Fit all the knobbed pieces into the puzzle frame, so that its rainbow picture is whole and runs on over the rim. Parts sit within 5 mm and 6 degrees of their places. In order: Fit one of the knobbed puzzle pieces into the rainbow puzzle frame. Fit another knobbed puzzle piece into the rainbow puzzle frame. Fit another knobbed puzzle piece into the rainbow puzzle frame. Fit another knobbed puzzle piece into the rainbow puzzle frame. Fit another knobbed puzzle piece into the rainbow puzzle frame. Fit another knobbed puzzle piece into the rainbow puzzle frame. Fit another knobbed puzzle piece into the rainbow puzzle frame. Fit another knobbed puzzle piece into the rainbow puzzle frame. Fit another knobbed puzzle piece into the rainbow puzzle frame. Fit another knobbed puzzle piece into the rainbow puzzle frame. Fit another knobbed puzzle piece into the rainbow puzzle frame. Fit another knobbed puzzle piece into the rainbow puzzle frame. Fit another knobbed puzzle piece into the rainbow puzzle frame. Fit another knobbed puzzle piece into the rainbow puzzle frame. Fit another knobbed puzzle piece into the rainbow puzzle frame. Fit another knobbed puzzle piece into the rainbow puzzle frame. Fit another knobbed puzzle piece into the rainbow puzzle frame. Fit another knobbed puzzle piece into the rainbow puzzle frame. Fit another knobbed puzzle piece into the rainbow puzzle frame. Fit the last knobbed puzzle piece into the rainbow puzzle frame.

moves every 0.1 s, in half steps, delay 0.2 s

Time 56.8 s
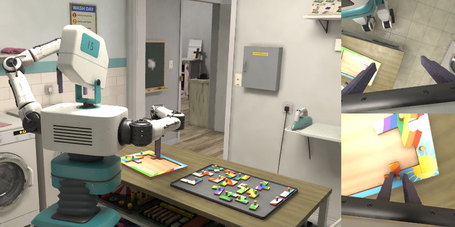C512 R488666741500600500477500597026e511597670 L380572706500600500403500526128e322537670

R555462444500524500500
R568476433500530500500
R570488429499534502500
R570496427497534501500
R570500427498534499500
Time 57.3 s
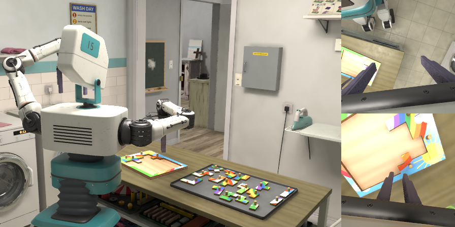C512 R498656731500600501493499600026e525593661 L380572706500600500403500526128e322537670

R570502427500534500500
R572502428499534502500
R572502428497532501500
R570500427498532499500
R570500427498534499500
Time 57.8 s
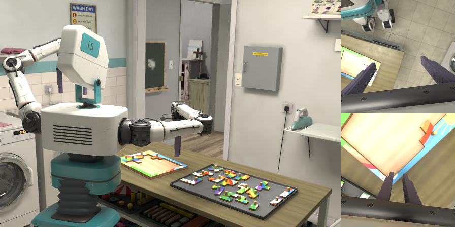C512 R518655711500600501525499597026e543594640 L380572706500600500403500526128e322537670

R572500428498534499500
R571500430497532501500
R570502429499532502500
R570502427500534500500
R572500428498534499500
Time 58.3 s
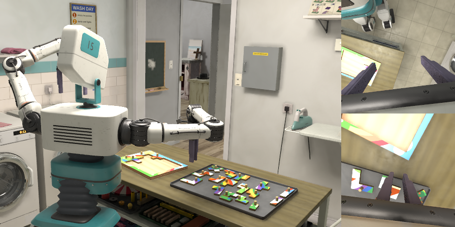C512 R538655691500600500554500584026e551594617 L380572706500600500403500526128e322537670

R571500430498534499500
R570502429498534499500
R570504427500532500500
R570506429500532500500
R564510437498530499500
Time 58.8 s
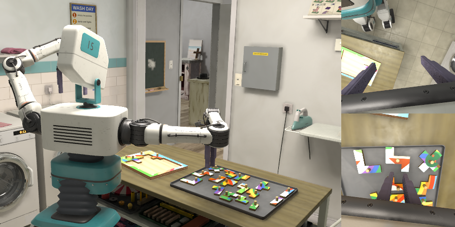C512 R557656671500600500578500562026e553594596 L380572706500600500403500526128e322537670

R554516446498524499500
R536522463500516500500
R519522480501510498500
R508514490
hold
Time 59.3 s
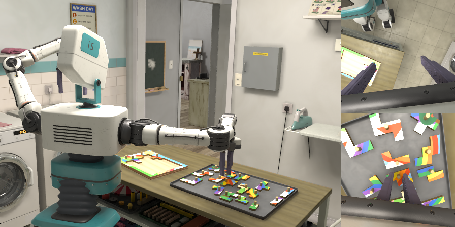C512 R573659656499600500591501541026e551593584 L380572706500600500403500526128e322537670

hold
hold
R500518500
R500532500
R502528501
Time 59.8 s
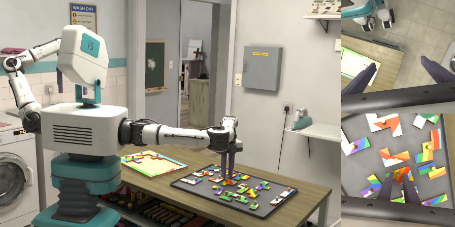C512 R574661654500600500592500539026e550593583 L380572706500600500403500526128e322537670

R502516501
R500506500
hold
R500500500500500500474
hold
hold
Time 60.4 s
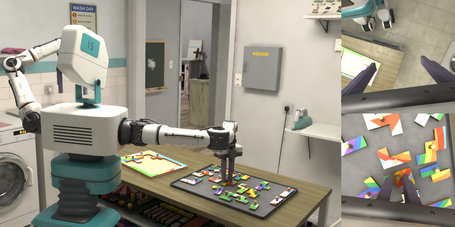C512 R574667654500600500592500539026e551593583 L380572706500600500403500526128e322537670

hold
hold
hold
R500496500
R500474500
R494450504
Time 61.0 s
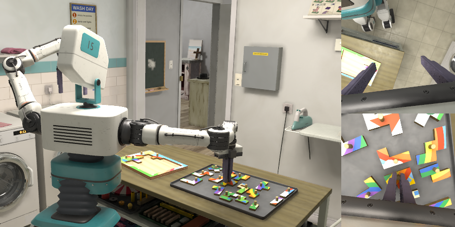C512 R574667654500600500592500539010e551593583 L380572706500600500403500526128e322537670

R472440521499490502500
R448444544499478502500
R429462560498472499500
R419482569498468499500
R415494572500466500500e507498563 Le500502500
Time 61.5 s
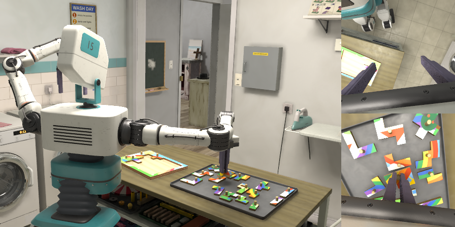C512 R568655659500600500589500547010e551593586 L380572706500600500403500526128e322537670

R415498572502466501500
R416498570502468501500
R414502569499468502500
R415500572499466502500
R415500572502466501500
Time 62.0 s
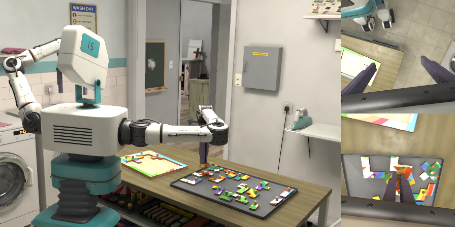C512 R545652678501600500570500572010e553593604 L380572706500600500403500526128e322537670

R416500570502466501500e480494582 Le500502500
R416500570500466500500e474492586
R415500572500468500500e467496588
R415500572502468501500e462500584
R416500570502466501500e453496585
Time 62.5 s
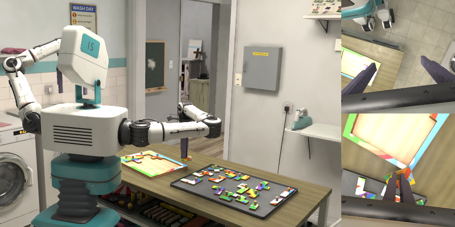C512 R522652698500600499543501590010e548592628 L380572706500600500403500526128e322537670

R416500570502466501500
R415500572502468501500
R415500572502468501500
R415502572502466501500
R418504570502466501500
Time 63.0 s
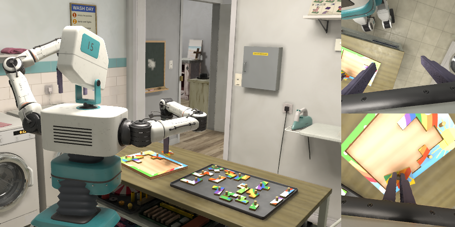C512 R498652717500600499513501599010e534592652 L380572706500600500403500526128e322537670

R428510562502470501500
R439516551503476499500
R457522537503484499500
R476524523502490501500
R492516510
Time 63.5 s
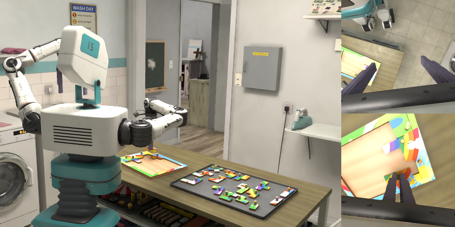C512 R477654735500600499484501599010e513592669 L379572706500600500403500526128e322537670

hold
R500500500
hold
R500502500
R498518499
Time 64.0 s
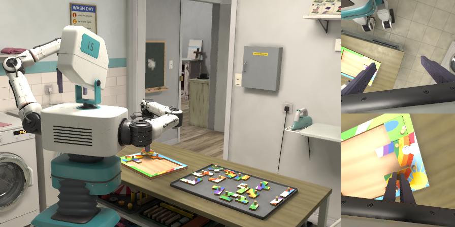C512 R474658738500600500479500598010e509594671 L380572706500600500403500526128e322537670

R498534499
R500532500
R500522500
R500516500
R500514500
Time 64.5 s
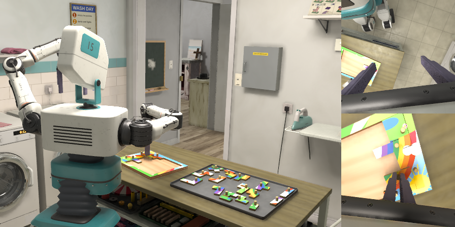C512 R473664738500600500479500598010e509596671 L380572706500600500403500526128e322537670

hold
hold
hold
R500502500500500500516
hold
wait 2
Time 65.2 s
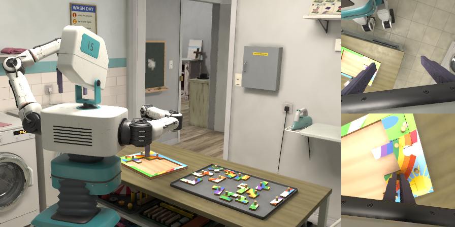C512 R473666738500600500479500598010e509598671 L380572706500600500403500526128e322537670

hold
hold
R503486499
R505462498
R523450486500506500500
R554456463500516500500
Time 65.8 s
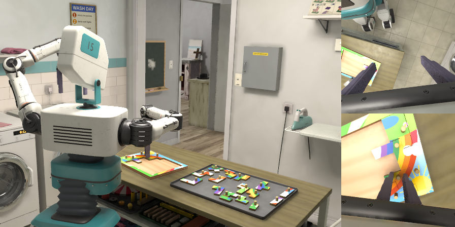C512 R474665738500600500479500598026e509597671 L380572706500600500403500526128e322537670

R580470446500522500500
R589484441498524499500
R589494439498526499500
R589500439497526501500
R591502440499526502500
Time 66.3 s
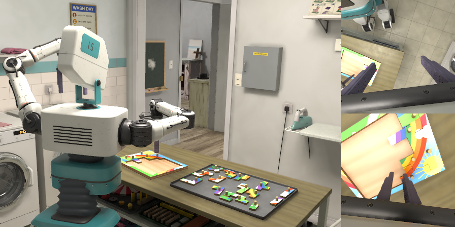C512 R489655727500600501494500600026e525593661 L380572706500600500403500526128e322537670

R591502440500526500500
R589500439498526499500
R589500439498526499500
R589500439498526499500
R591500440498526499500
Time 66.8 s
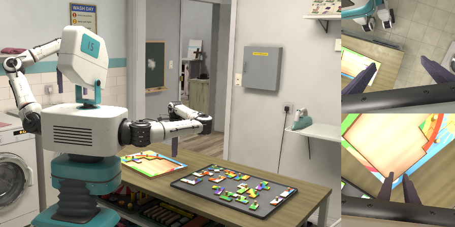C512 R514655710500600501519499598026e542594641 L380572706500600500403500526128e322537670

R590500442498524499500
R589502441500524500500e522496429
R589502439500526500500e518496429
R589500439500526500500e512498434
R591500440498526499500e509500441
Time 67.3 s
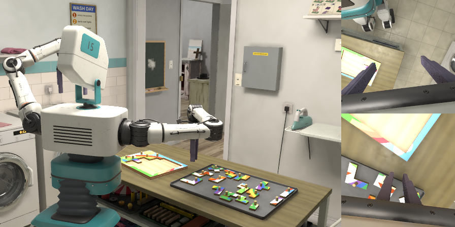C512 R539655694500600500542500591026e551594620 L380572706500600500403500526128e322537670

R590500442498526499500e505500446
R589500441500526500500e503500449
R589500439500526500500e501500455
R591500440498524499500e500500463
R591500440499524497500e499498470
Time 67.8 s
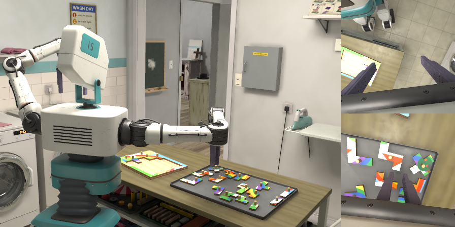C512 R564655677499600500564500577026e553594603 L380572706500600500403500526128e322537670

R591502440499526497500
R589502439500526500500
R589502441500526500500
R590504442499526497500
R585508444499524497500
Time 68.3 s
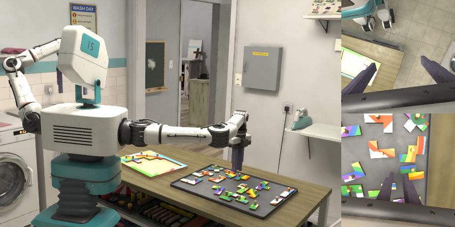C512 R589656660499600500580501559026e553594595 L380572706500600500403500526128e322537670

R574512450501520498500
R558518463499516497500
R537524478499510497500
R519522490499506497500
hold
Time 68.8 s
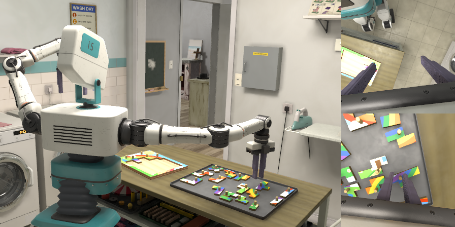C512 R610658646499600500591501541026e553594598 L380572706500600500403500526128e322537670

hold
hold
hold
R501516498
R501530496
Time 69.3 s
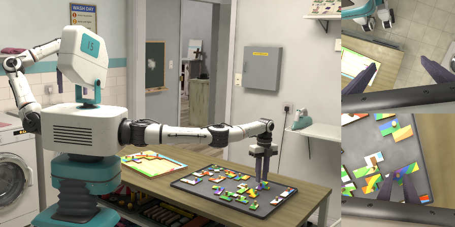C512 R613661645500600500592500539026e553595599 L379572706500600500403500526128e322537670

R501528496
R501516498
R499506502
hold
R500500500
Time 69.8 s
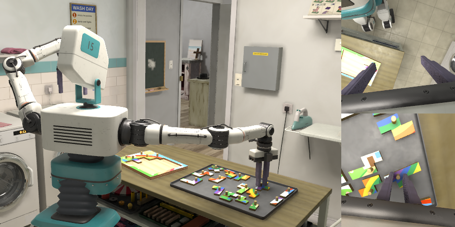C512 R613666644500600500592500539026e553596599 L380572706500600500403500526128e322537670

R500500500500500500474
hold
R500500500
hold
hold
hold
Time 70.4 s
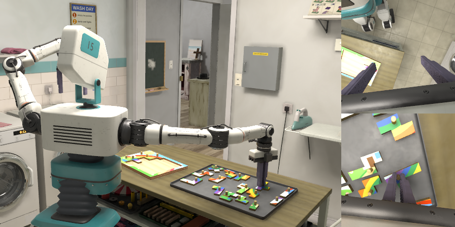C512 R613667644500600500592500539010e553596599 L380572706500600500403500526128e322537670

R500496500
R500476500
R495452502500498500500
R472440515500492500500
R448442533500486500500
R429460543499480502500
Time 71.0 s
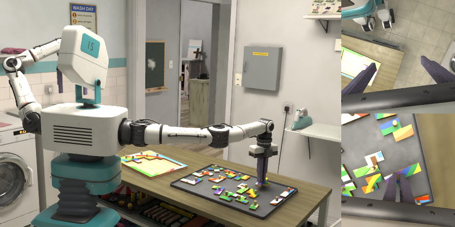C512 R612660645500600500592500540009e553595598 L380572706500600500403500526128e322537670

R415480550499476502500
R410494552499476502500
R408500551501476503500
R407500553501474503500
R409500554501474503500
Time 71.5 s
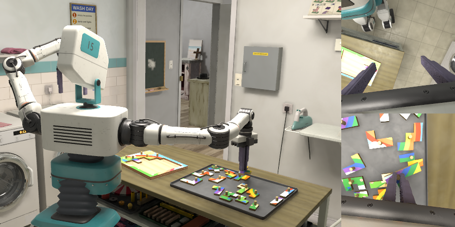C512 R590652657501600499582500558009e552594593 L380572706500600500403500526128e322537670

R409500554499476502500
R410502552499476502500e502494527 Le500502500
R410502552501474503500
R412498553502474501500
R410500552499476502500
